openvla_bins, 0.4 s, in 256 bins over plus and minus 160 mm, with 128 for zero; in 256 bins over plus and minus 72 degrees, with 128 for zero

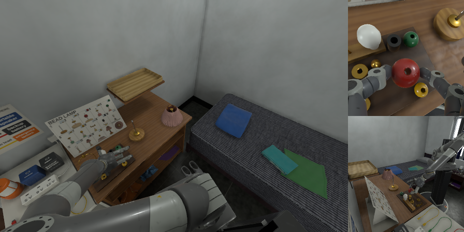R -392 274 842, -11 11 99, 93 -35 14, 47, tips 0 -37 176, 30 105 171, 0 33 178, -30 103 173. Base. Camera 1649, 0 -69 -73

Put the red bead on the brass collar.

159 56 132 128 134 135 54 128 128 128 128 122 130 128 128 128 128 128 128 128 128 128
